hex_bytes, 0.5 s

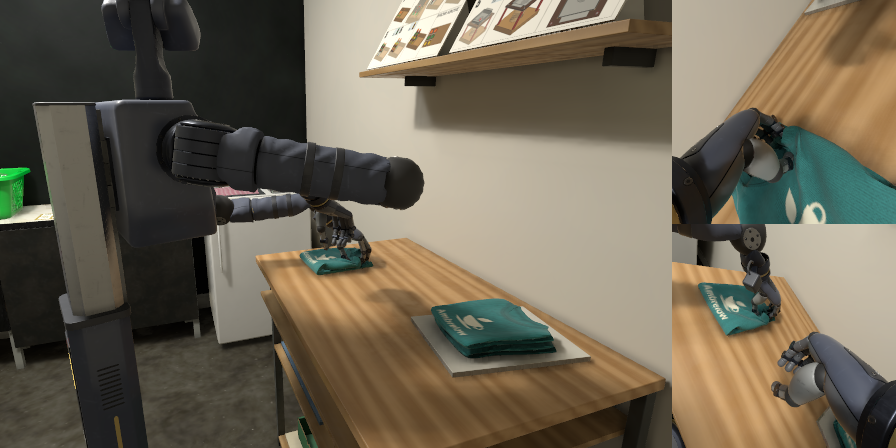R -14 347 1100, 1 100 1, 62 -2 78, 24, tips 15 27 124, 21 67 125, 4 66 125, -13 67 121, -28 69 109. L 50 479 1326, 4 100 0, -99 4 14, 27, tips 16 -35 120, 21 -73 125, 4 -81 124, -12 -83 122, -28 -85 109. Base. Camera 1300, 0 26 97, 100 1 0

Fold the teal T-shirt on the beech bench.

800800800800800800BF280080080080080080080080080080080080080080080080A7D4807800800800D407D38ED88A8017DD8148008438107FF8BE8038048B4801800800800
